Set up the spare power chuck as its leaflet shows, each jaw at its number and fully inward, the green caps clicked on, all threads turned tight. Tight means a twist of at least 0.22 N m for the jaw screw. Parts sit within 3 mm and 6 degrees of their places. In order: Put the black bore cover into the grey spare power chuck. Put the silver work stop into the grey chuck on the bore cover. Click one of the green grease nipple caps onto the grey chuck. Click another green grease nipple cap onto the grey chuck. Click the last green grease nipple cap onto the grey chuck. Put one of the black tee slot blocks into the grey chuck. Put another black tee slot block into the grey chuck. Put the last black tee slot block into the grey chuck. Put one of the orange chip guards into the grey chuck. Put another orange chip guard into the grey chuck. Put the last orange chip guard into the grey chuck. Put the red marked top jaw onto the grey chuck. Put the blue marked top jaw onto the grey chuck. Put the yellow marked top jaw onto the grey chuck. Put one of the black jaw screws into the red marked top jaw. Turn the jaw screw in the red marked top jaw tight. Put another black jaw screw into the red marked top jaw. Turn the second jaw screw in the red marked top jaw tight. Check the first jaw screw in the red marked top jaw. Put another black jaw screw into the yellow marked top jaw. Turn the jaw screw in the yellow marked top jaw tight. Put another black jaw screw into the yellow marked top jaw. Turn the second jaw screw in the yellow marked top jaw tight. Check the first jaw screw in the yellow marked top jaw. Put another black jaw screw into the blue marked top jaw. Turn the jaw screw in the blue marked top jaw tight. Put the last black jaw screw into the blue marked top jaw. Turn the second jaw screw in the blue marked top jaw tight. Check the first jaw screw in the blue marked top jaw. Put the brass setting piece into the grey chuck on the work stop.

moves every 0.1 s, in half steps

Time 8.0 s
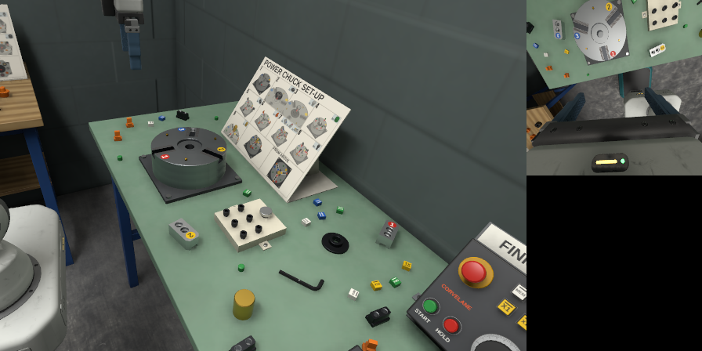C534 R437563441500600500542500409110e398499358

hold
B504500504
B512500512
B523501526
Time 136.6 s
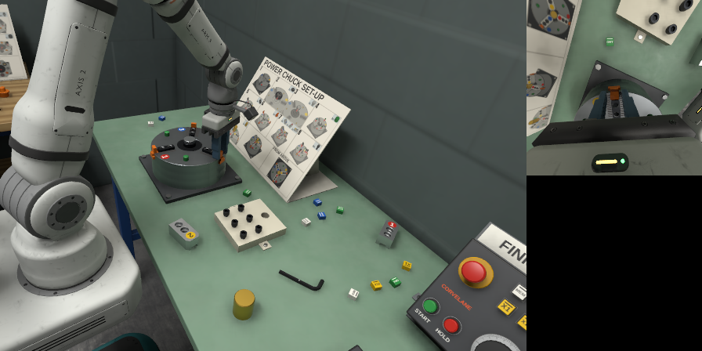C534 R486626455500600499454500411026e444507399

R508452496500498500525
R540456485500488500500
R574478474500480500500
R597498467500472500500
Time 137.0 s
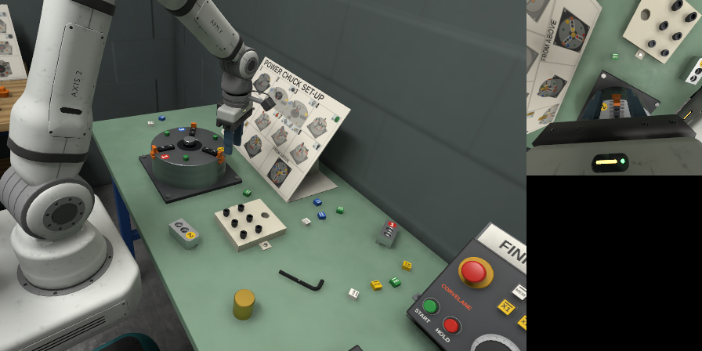C534 R497619451500600500464500407047e445506395

R604508462500468500500
R606512461500464500500
R606512461500460500500
R606512461500456497500
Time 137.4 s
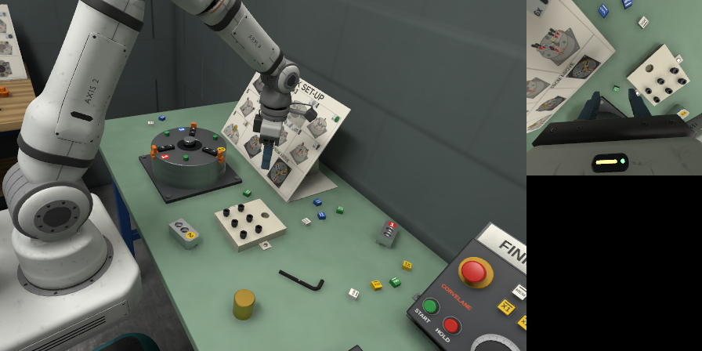C534 R520621443499600500491500400051e457510396

R606512461500456497500
R605514463498454499500
R605514463498452499500
R604512462498452499500
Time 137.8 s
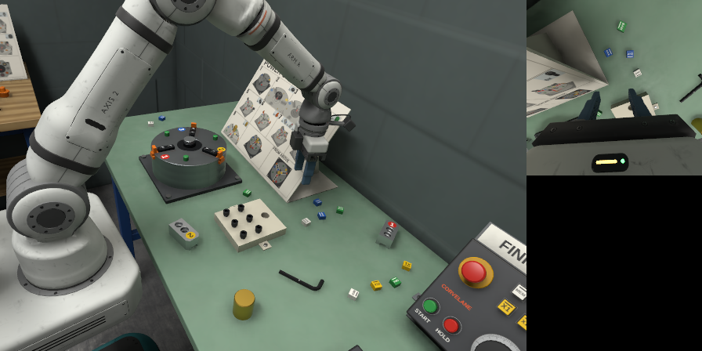C534 R543624434500600500526500404051e471517397

R605512460501452498500
R606512461501452498500
R605512463498454499500
R605512463498456499500
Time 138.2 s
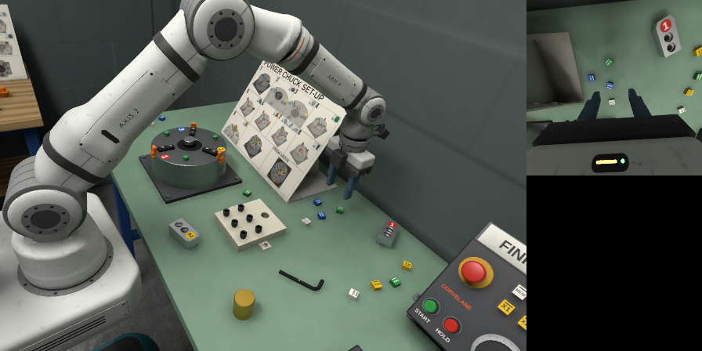C534 R566627426499600500558500419051e486528395

R605514463501458498500
R604514462501462498500
R604512462498464499500
R598516465498470499500
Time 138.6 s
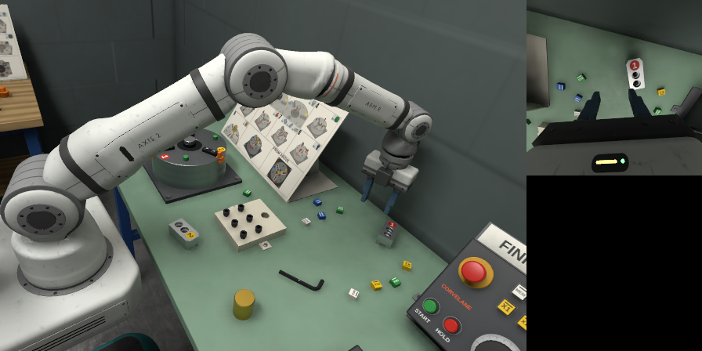C534 R589630418499600500579501438051e501544393

R586522468500476497500
R553532481501484498500
R521536493501492498500
R506524499
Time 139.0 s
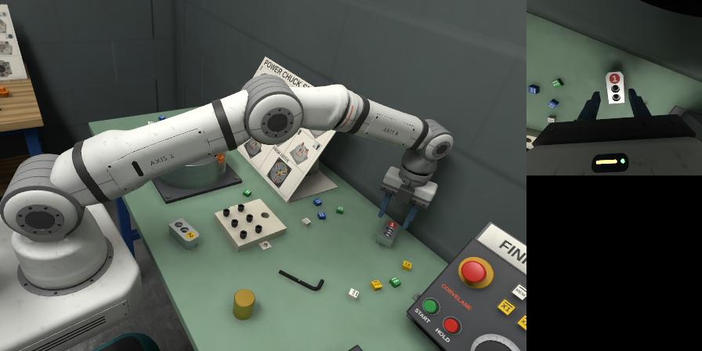C534 R599637414499600501585501447051e510560392

hold
R500500500498500499500
hold
hold
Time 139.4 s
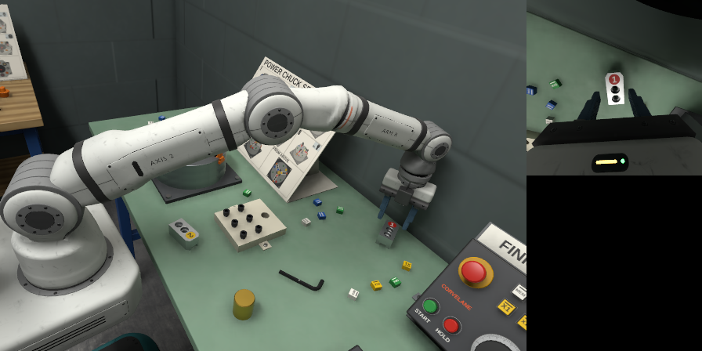C534 R599637414500600500585500447051e510560392

hold
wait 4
R501514498
R501530496
R501538496
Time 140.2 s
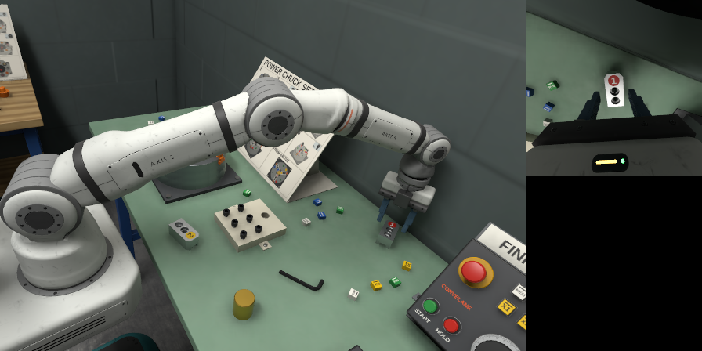C534 R599640414500600500585500447051e511561392

R500534500
R499530502
R500526500
hold
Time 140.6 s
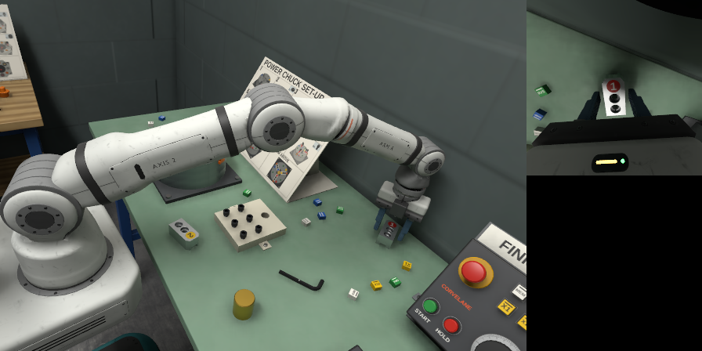C534 R599647414500600500585500447051e512564392

R500504500
hold
hold
R498500499500500500460
R498500499500500500460
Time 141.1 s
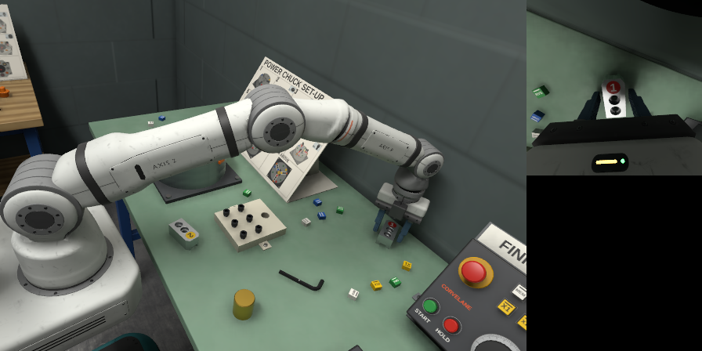C534 R599648414500600500585500447047e512564392

R500498500500500500460
R500500500500500500460
R500500500500500500464
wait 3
R497474500500502500500
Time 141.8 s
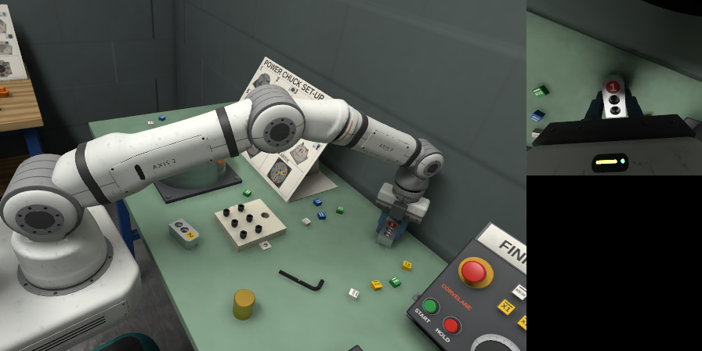C534 R599648414500600500585500447036e512564392

R493446502
R471422508501504498500
R445416515
R417434524500506500500
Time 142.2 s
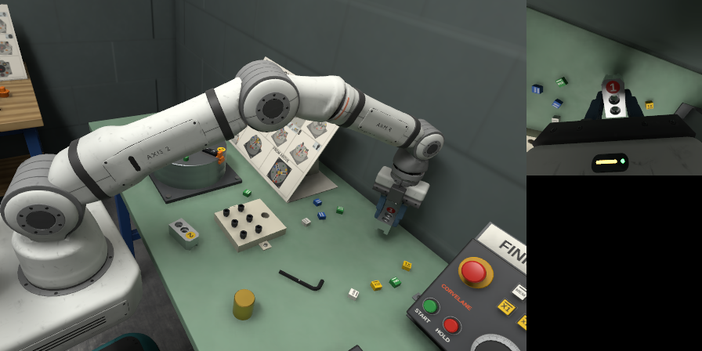C534 R593635415500600501583500445036e506551392

R400460531499508502500
R393478533500508500500
R393480533502508501500
R391480532502508501500
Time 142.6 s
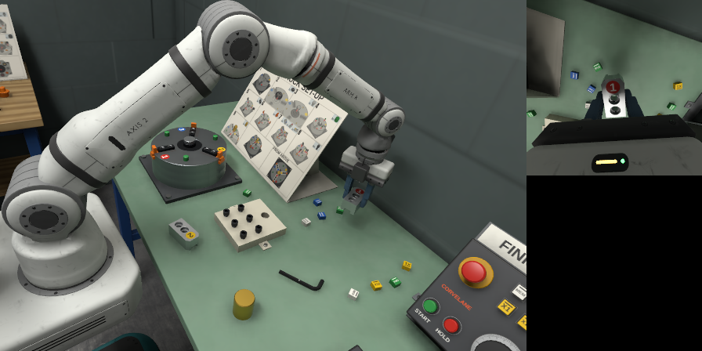C534 R570629422501600500580500440036e490531394

R393480533499508502500
R393480533499510502500
R393480533500510500500
R391480532502510501500
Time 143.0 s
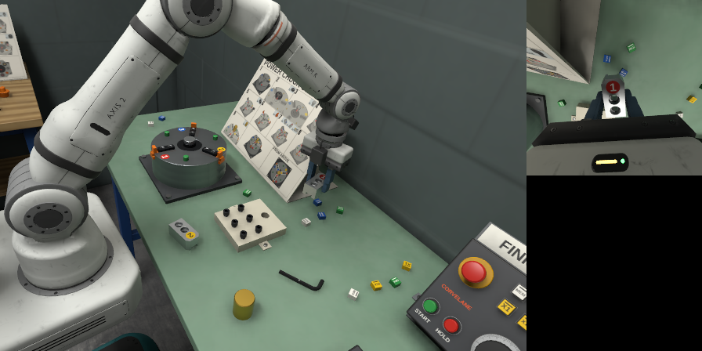C534 R547626430501600500575500434036e475519395

R391478532502510501500
R393480533500512500500
R393480533500510500500
R393480533500510503500
